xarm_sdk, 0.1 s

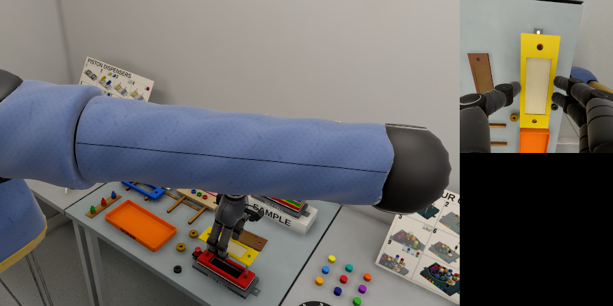R 524 -396 138, -2 0 -100, -100 0 2, 51, tips 0 -37 176, 15 37 178, -15 37 178. Base. Camera -130 -750 948, 72 41 -56, 54 -84 7
arm.set_servo_cartesian([523.9, -396.1, 137.7, 178.9, 0.0, -90.0])
arm.set_gripper_position(286)
arm.move_thumb(0.0, -36.6, 176.2)
arm.move_index(15.2, 37.3, 178.0)
arm.move_middle(-15.2, 37.2, 178.0)
base.move(0.0, 0.0, 0.0)

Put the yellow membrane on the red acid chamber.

arm.set_servo_cartesian([523.3, -395.9, 134.2, 178.9, 0.0, -90.1])
arm.set_gripper_position(206)
arm.move_thumb(0.0, -28.0, 174.4)
arm.move_index(15.2, 28.9, 176.0)
arm.move_middle(-15.2, 29.2, 176.4)
